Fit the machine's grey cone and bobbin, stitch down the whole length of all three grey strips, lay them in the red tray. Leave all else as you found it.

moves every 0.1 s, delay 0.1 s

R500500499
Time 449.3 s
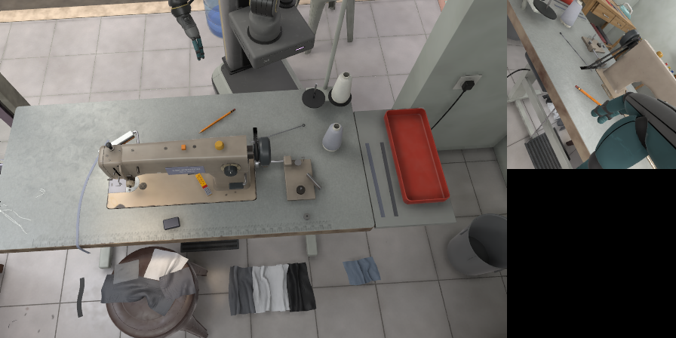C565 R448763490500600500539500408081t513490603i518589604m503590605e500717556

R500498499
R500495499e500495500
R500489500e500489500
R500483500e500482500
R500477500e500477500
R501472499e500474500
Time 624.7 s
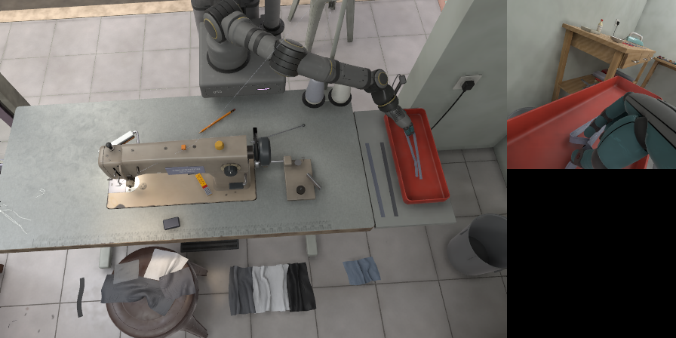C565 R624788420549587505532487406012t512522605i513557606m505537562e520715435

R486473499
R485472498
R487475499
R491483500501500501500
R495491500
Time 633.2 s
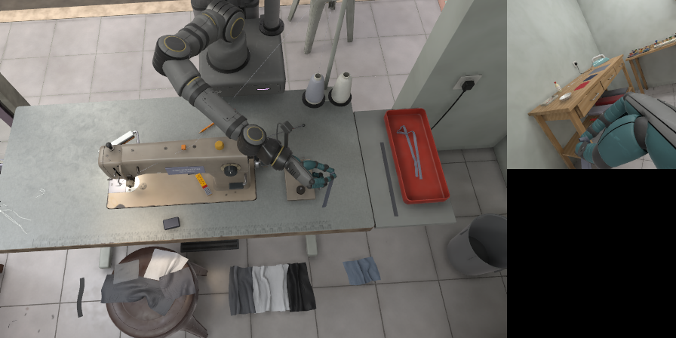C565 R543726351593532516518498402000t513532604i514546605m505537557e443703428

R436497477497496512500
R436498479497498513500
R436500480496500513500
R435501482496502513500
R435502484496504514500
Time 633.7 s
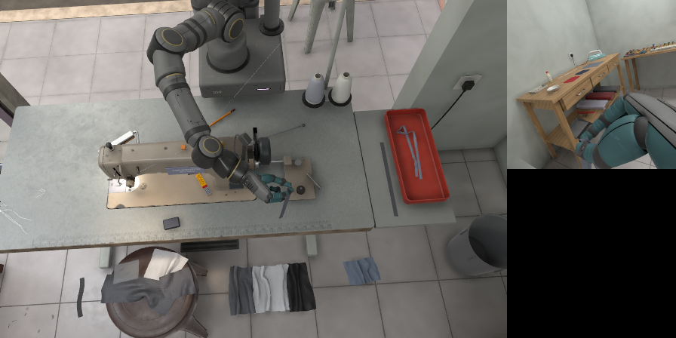C565 R515725341586547519523498403000t513532604i514546605m505537557e441700431

R435502485495507514500
R435503486495509515500
R435504487494511514500
R435504488494511515500
R435504488494512514500
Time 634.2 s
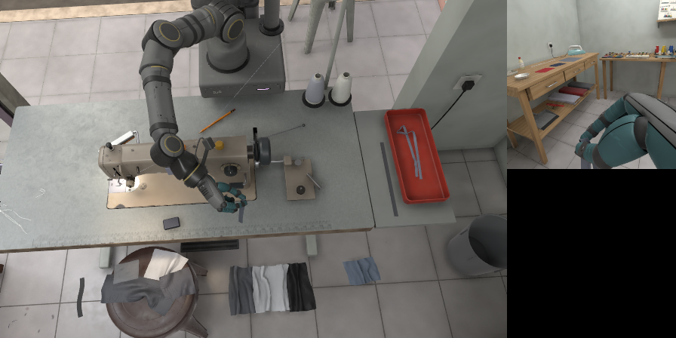C565 R484727334574567505512494401000t513532604i514546605m505537557e438696436

R435504488494512515500
R436504488494512514500
R437505488494512514500
R441505489495511513500
R452504491496509511500
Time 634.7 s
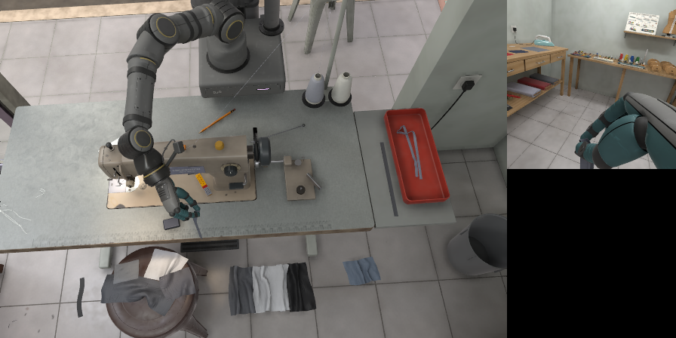C565 R459729329560579489498487401000t513532604i514546605m505537557e436695438

R465503493497506508500
R480501496498504505500
hold
hold
hold
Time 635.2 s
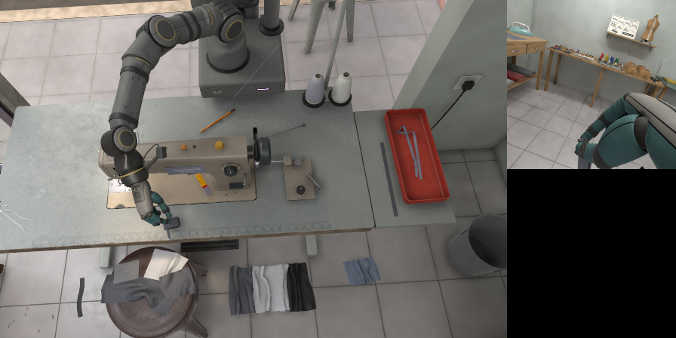C565 R444731326549585480491482402000t513532604i514546605m505537557e435696438

hold
hold
R501500500
R501501500
hold
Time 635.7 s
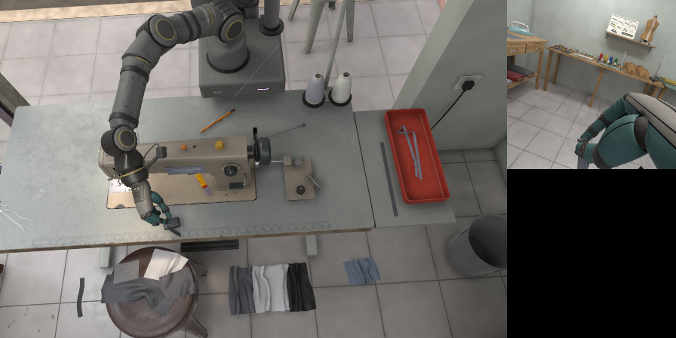C565 R444731326549585480491482402000t513532604i514546605m505537557e435696438

hold
hold
hold
hold
hold
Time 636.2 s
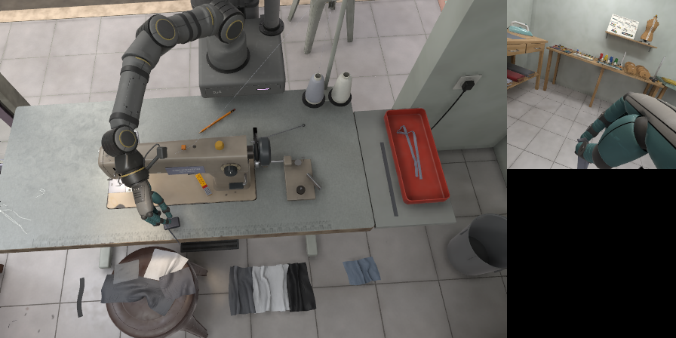C565 R444731326549585480491482402000t513532604i514546605m505537557e435696438

B500496500
B500486500
B500471500
B499456499
R497500500 B499445499
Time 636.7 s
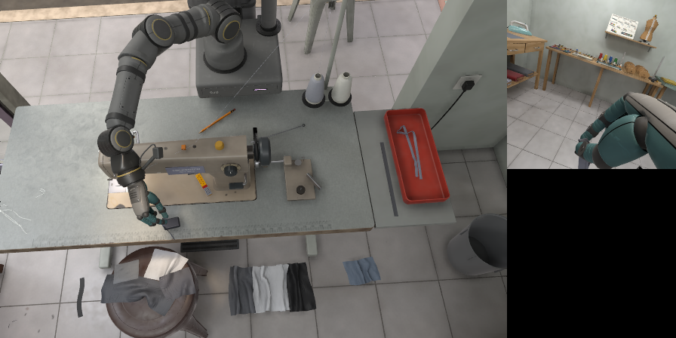C565 R440731326549585480491482402000t513532604i514546605m505537557e430696438

B499438499
B500436499
B500438499
B500445499
B500456500
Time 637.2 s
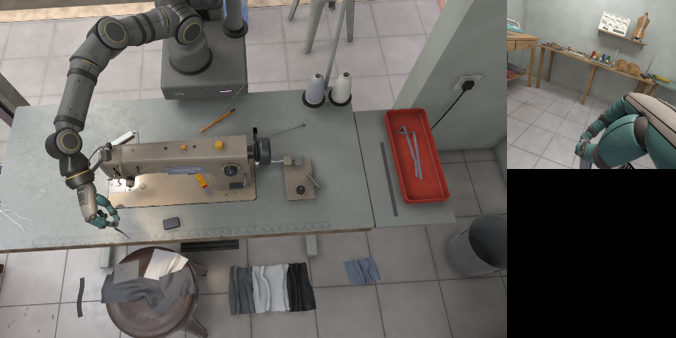C565 R409731324549585480490482402000t513532604i514546605m505537557e400696437

B500470500
B500486500
hold
hold
hold
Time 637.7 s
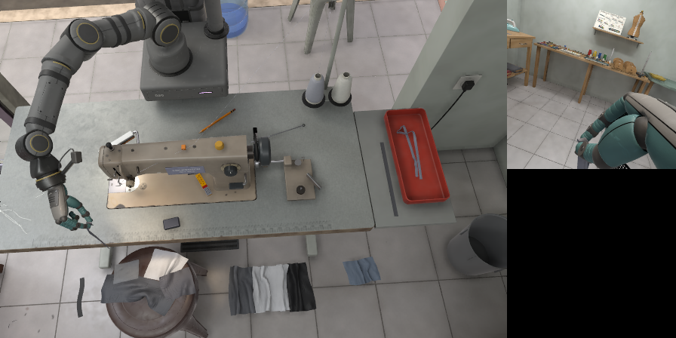C565 R395731324549585480490482402000t513532604i514546605m505537557e387696436

hold
hold
hold
hold
hold
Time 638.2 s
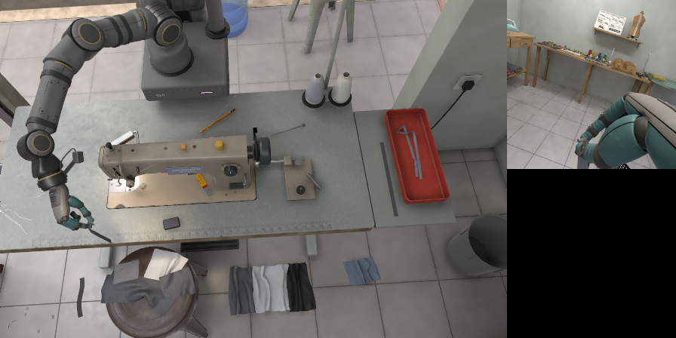C565 R396731324549585480490482402000t513532604i514546605m505537557e387696436

hold
R500512500499498498500
R500527500498496496500
R499546501497494493500
R498559501496493492500
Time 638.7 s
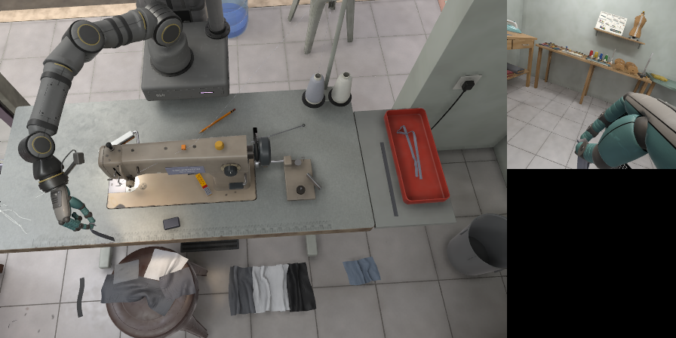C565 R396734324551584480492481402000t513532604i514546605m505537557e386698436

R498567501495491490500
R498570502495491490500
R499565506497492491500
R499557513501494492500
R499544521506495494500
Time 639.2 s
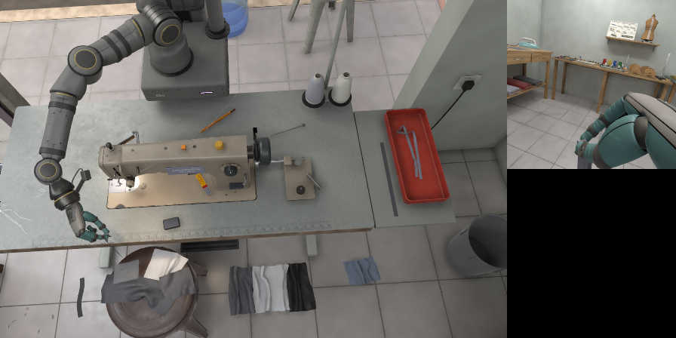C565 R395761325564575482501476403000t513532604i514546605m505537557e380719433

R498534528510497495500
R498525533514498496500
R498519536516499497500
R497516538518500497500
R497514539519500497500
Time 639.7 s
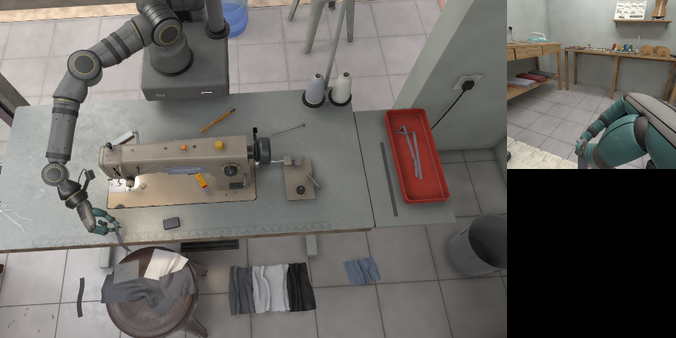C565 R395776336570571495504490401000t513532604i514546605m505537557e376724437

R497513539521500497500
R498512537521500498500
R498509531518500499500
R498508523513500499500e497494506
R499509509508500499500
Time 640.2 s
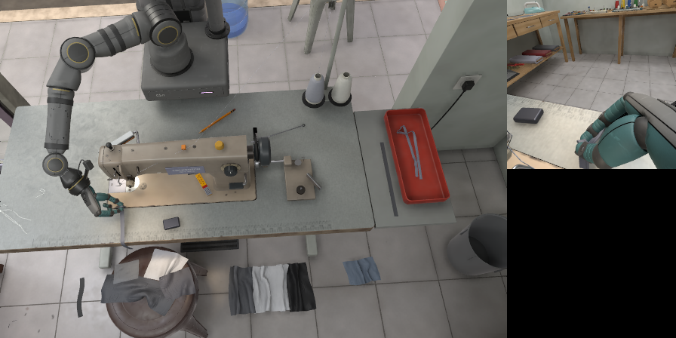C565 R394782353573567515503518402000t513532604i514546605m505537557e373716442

R501514497504500498500
R501517489
R501518487500500498500
R500516492500501498500
R500514498501501497500
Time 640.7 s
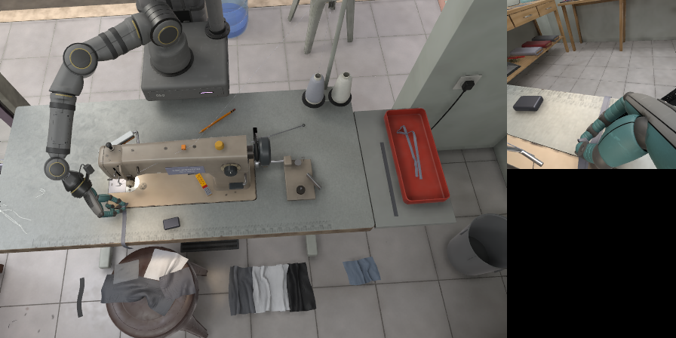C565 R394788353575564519504525403000t513532604i514546605m505537557e375723438

R499510508502501497500
R499506515502501497500
R499502520502501498500
R499500520502501499500
R500500514
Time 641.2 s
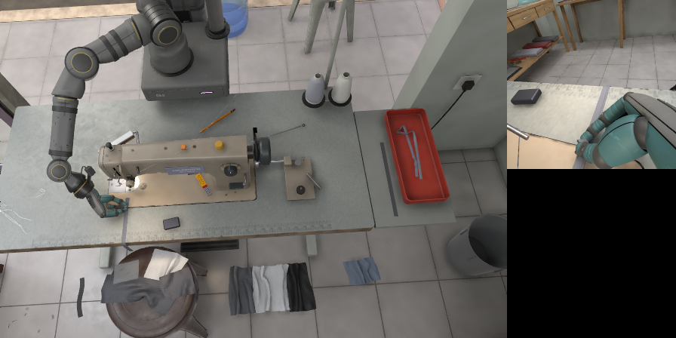C565 R394792357577560519503527404000t513532604i514546605m505537557e373723442

hold
hold
hold
hold
R500499500
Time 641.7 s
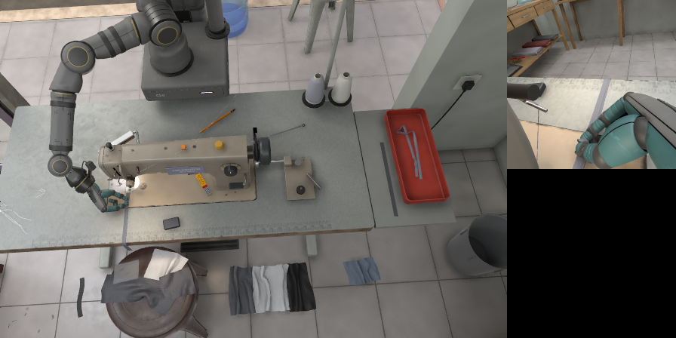C565 R394792360578560520503528404000t513532604i514546605m505537557e372722444

hold
hold
hold
R500500500
hold
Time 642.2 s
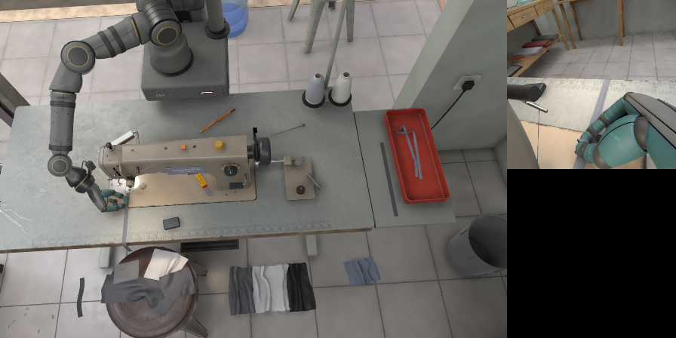C565 R394791360578560520503528404000t513532604i514546605m505537557e372722444

R500500503500499499500
R501500507
R501500511
R501499514500499500500
R500499514
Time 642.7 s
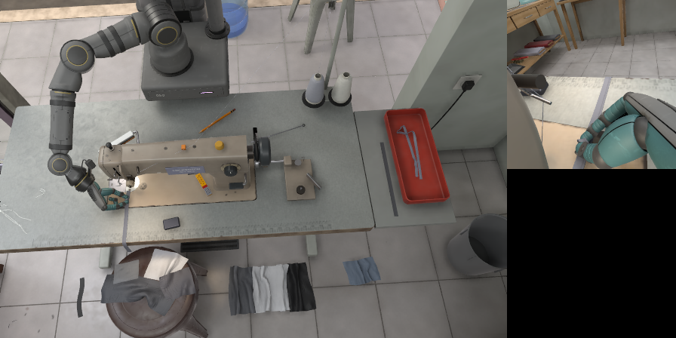C565 R394792362578559520504528404000t513532604i514546605m505537557e371721445

R500499514
R500500510
R500500506
Rt500501500i500499499m500500501
Rt500498501i500502500m500500502
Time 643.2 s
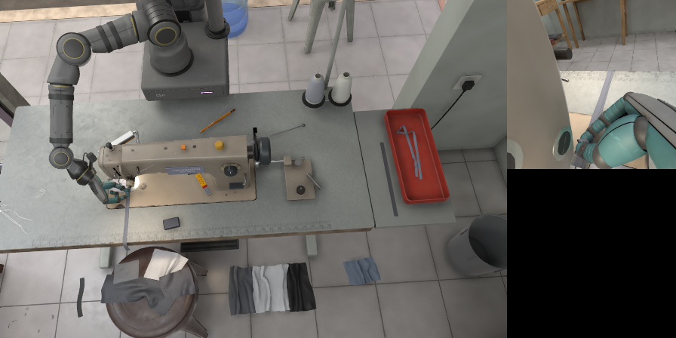C565 R394791367578559521505528404000t513532604i514546605m505537557e369719449

Rt500495501i499506500m500501503
Rt500495501i499506501m500501503
Rm500500502
hold
Ri500502500m500500501
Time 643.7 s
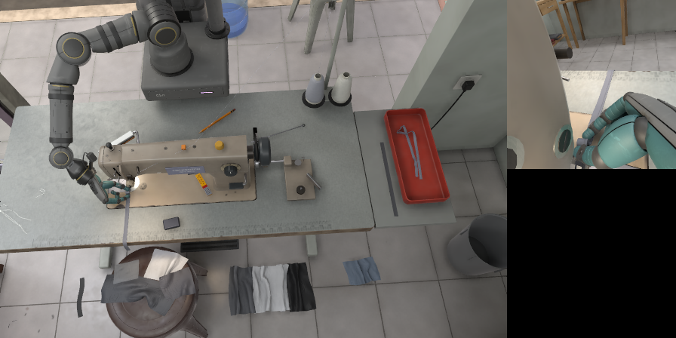C565 R394791367578559521505528404005t513527605i513551605m505538561e369719449

Rt500499500i500502500m500500501
hold
Ri499502500m500499501
hold
R500499498
R500499497i499502501
R501499496
R501499496i500501500
R500499496
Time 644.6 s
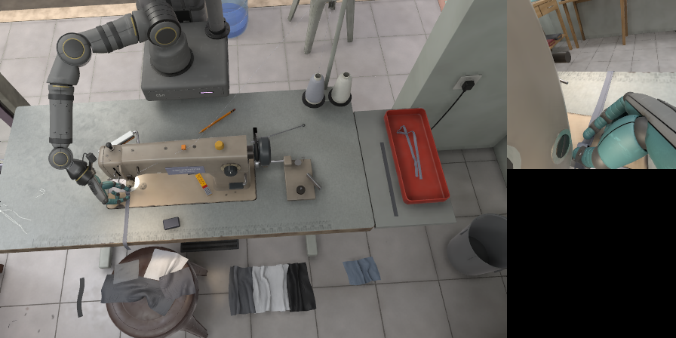C565 R394791367578559521505528404006t513526605i513553606m505537562e369719448

R500499497
Ri500499500
Ri500499500
hold
hold
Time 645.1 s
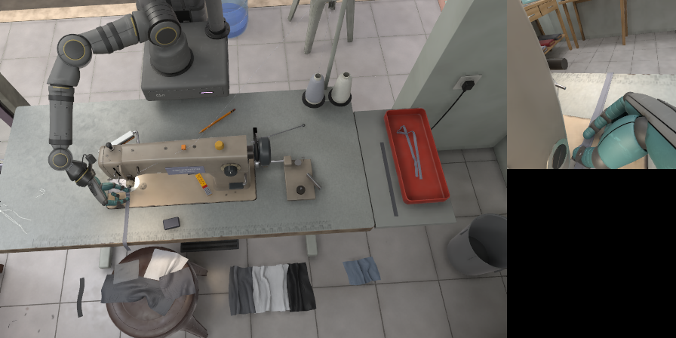C565 R394791366578559521505528404006t513526605i513553605m505537562e370719448

hold
hold
hold
R496493501499500501500t500495500i500505500
R490487502496499502500t500494500
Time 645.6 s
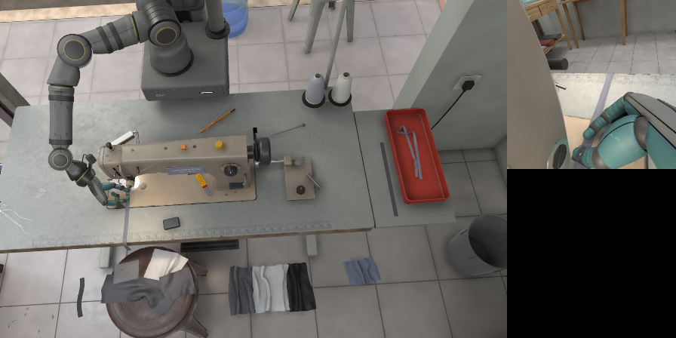C565 R394791366578559521505528404006t513526605i513553605m505537562e370719448

R480486504492497503500i500505500
R472490506489496504500
R471495506489496504500
R477497505491497503500
R487498503
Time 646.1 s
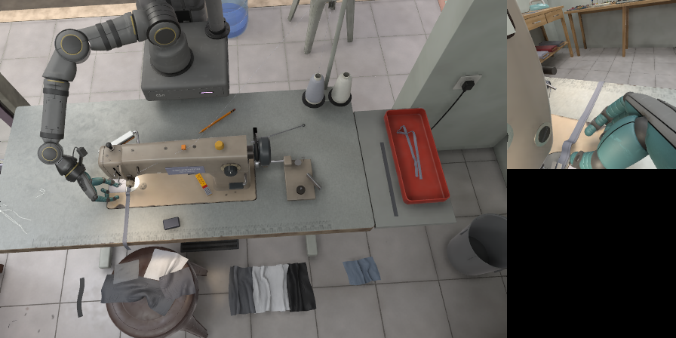C565 R386787367574565517507518402014t512521605i513558605m505537562e368718452

R494500501497499501500
hold
hold
hold
R498498505500496498500
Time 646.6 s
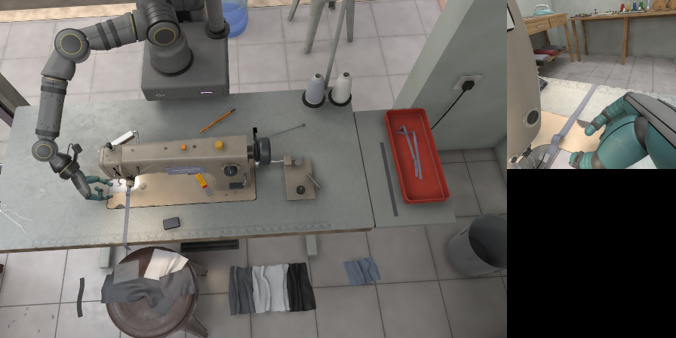C565 R382787368573567515509513401015t512520605i513558605m505537562e367720453

R495496511499492496500
R491495518497486494500
R488493523496482493500
R487493528495480491500
R486492530495481490500
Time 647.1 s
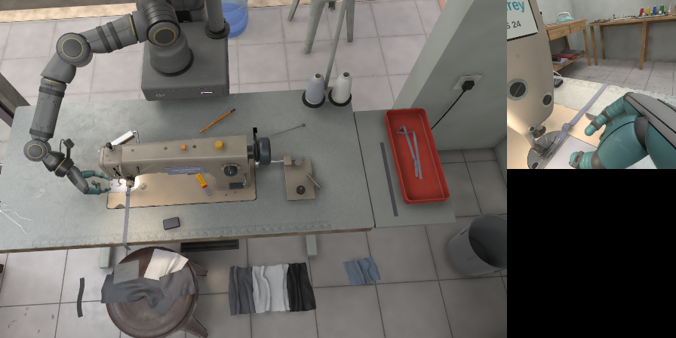C565 R379785374574563525525508404015t512520605i513558605m505537562e367723452

R489492531496489488500
R494492530498500486500
R499494526500510486500
R502495522501517487500e485498547
R503496518502520488500e488497550
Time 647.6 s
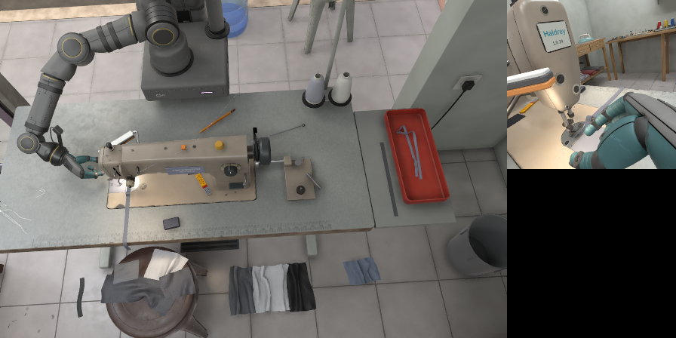C565 R376782387583550526531498405015t512520605i513558605m505537562e365728457

R504496517502521488500
R505496516502521488500
R505497516503521488500
R505497516503521488500
R505497517503521488500
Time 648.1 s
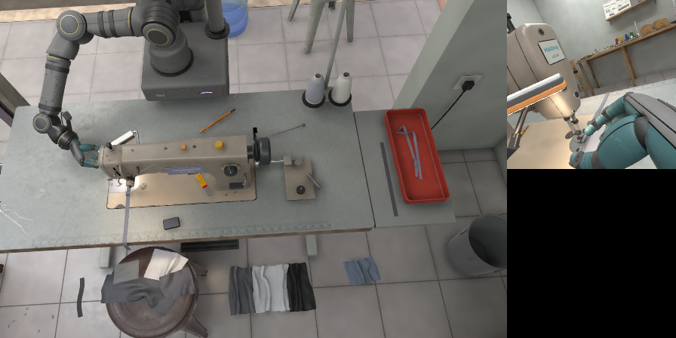C565 R378779394595532497497499400015t512520605i513558605m505537562e362727482

R505497517502521488500
R506496517502521488500
R511494518502520489500
R518490519502519489500
R532483519501514492500
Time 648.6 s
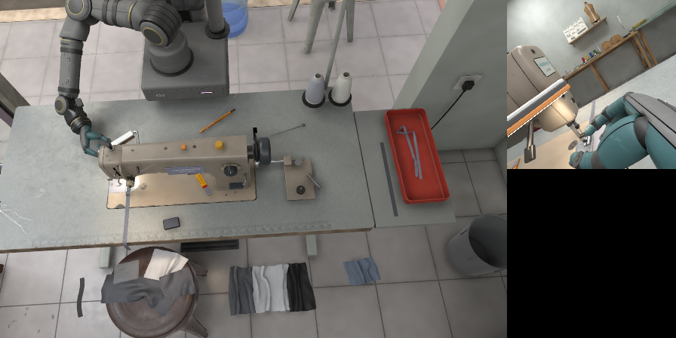C565 R382777401593516468467505406015t512520605i513558605m505537562e366726502

R543477517501508495500
R546481511
R541490505
R528503498
R517512493
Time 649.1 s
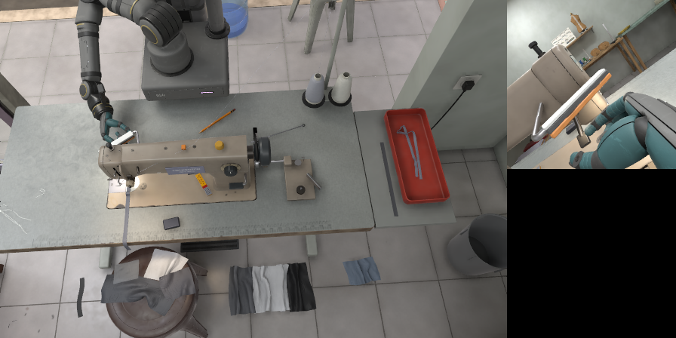C565 R398771405591512462461507408015t512520605i513558605m505537562e371724513

R508517489500500500500
R504518486
R502517484
R502515484i499503501
R501510488i499504501
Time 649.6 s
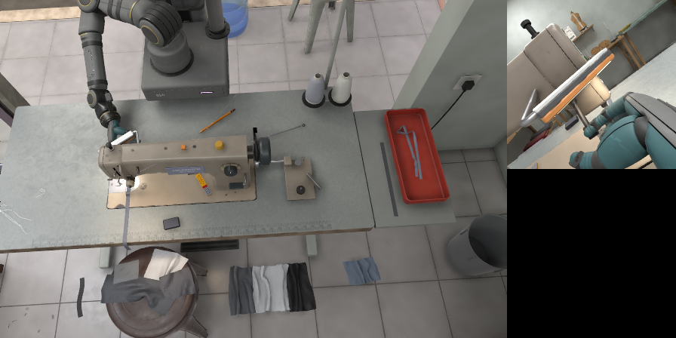C565 R401777401592512462461507408013t512520605i513555605m505537562e369730510

hold
Ri499503500
Ri500500499
hold
R498500500i500499500
R489499502
R477499505
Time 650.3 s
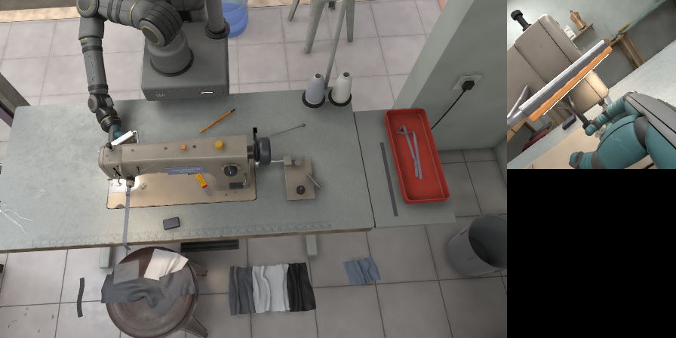C565 R401779399592512462461507408015t512520605i513558605m505537562e368733507

R461497508e500492501
R449495509e498489497
R440490507e496486493
R440483503500499501500e493482488
R456469497499495505500e494476486
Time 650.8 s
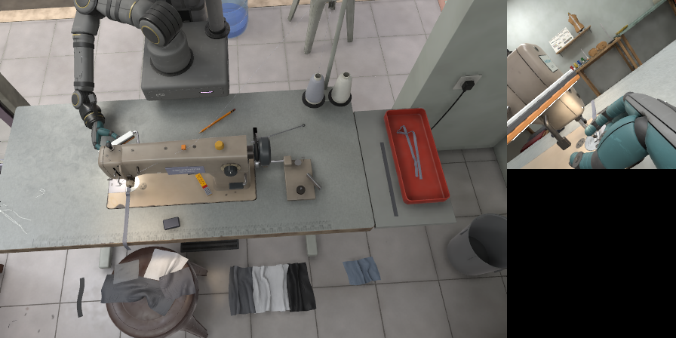C565 R384777402592512462461507408015t512520605i513558605m505537562e368729507

R477458492498491509500
R502452489498487513500
R517454487498487513500
R522463489498488512500
R519473492499491508500
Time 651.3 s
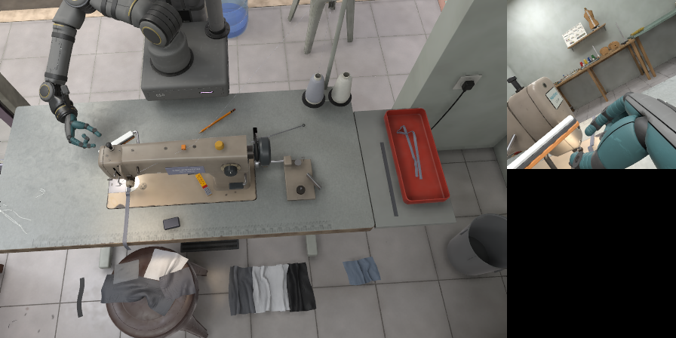C565 R376760399593525475474500404015t512520605i513558605m505537562e366713500

R511485495499495505500
R505493498
R502498499
hold
hold
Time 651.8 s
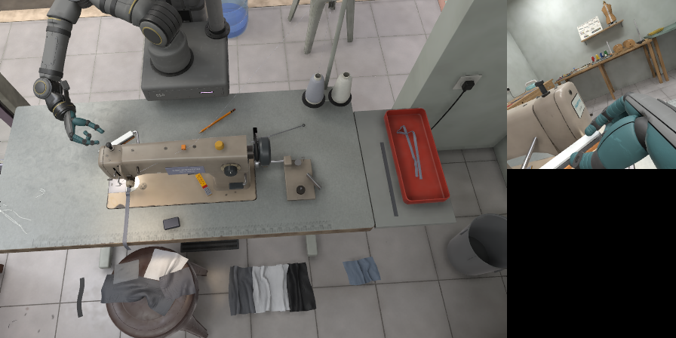C565 R380755398593531480480498402015t512520605i513558605m505537562e367710499

hold
B494502500
B484504500
B471508500
B460511500
B451514500
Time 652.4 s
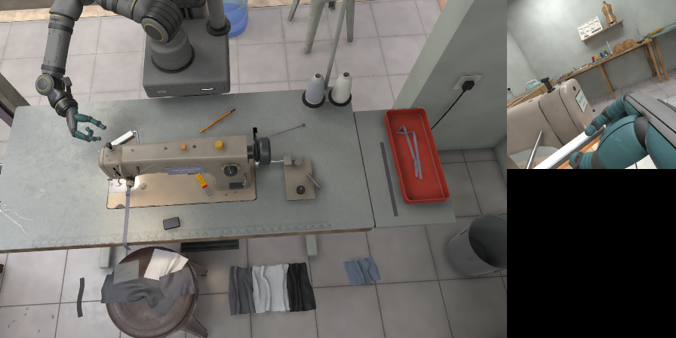C565 R381755403593531480480498402015t512520605i513558605m505537562e368710504

B443515500
B436517501
B432518501
B430519500
B432518500
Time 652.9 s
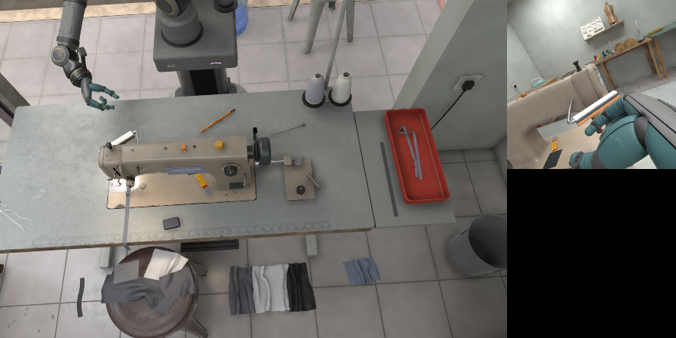C565 R388755433593531480480498402015t512520605i513558605m505537562e374710533

B435517500
B440516500
B447515500
B456512500
B467509500
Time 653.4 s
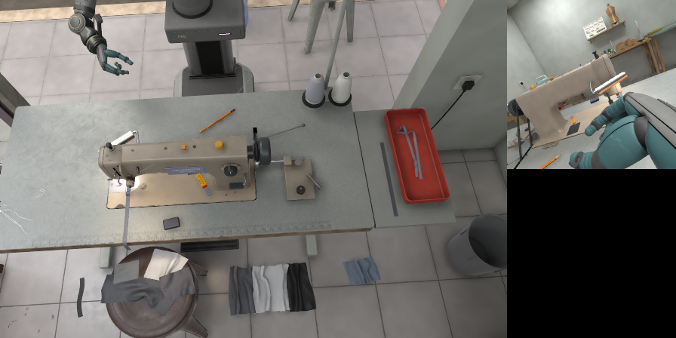C565 R395754465593531480480497402015t512520605i513558605m505537562e381710565

B478505500
hold
hold
hold
hold
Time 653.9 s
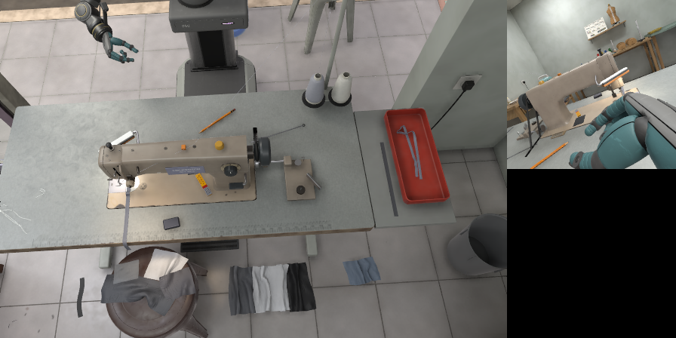C565 R397755474593531480480498402015t512520605i513558605m505537562e383710575

hold
hold
R500500499
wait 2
R500501499
R500504499e500504500
R501509499e500510500
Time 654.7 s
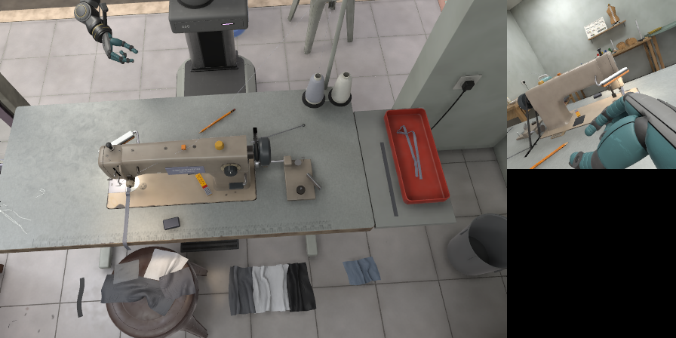C565 R397755474593531480480498402015t512520605i513558605m505537562e383710575

R501515499e500516500
R501521500e500521500
R500526500e500525500
R500531500e499529499
R500531499e499529499
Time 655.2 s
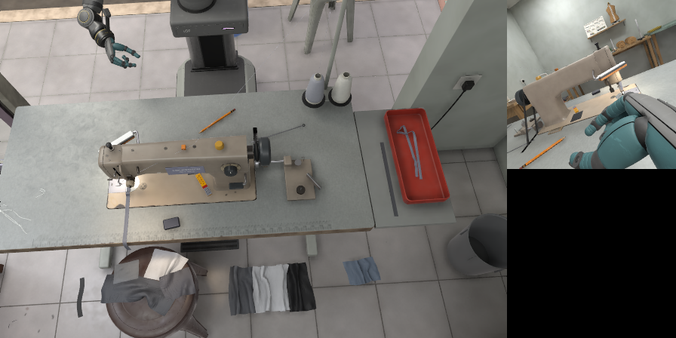C565 R397762474593531480480498402015t512520605i513558605m505537562e383717575

R500529499e499528499
R500526499e500526500
R500526499e500526500
R501525499e500525500
R501524499e500524500
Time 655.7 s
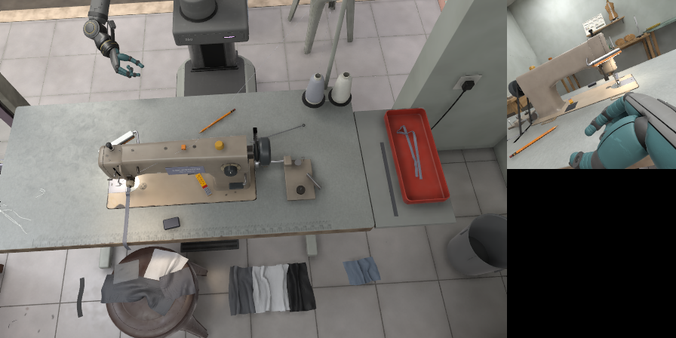C565 R397774474593531480480498402015t512520605i513558605m505537562e383729575

R501523499e500523500
R500523500e500523500
R500523500e500523500
R500523500e500524500
R500524499e500524500
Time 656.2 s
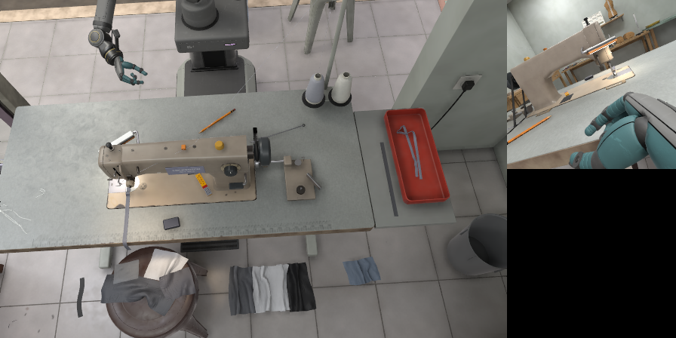C565 R397785474593531480480498402015t512520605i513558605m505537562e383741575

R500523499e500524500
R500523499e500523500
R500523499e500523500
R500523499e500523500
R500523499e500523500
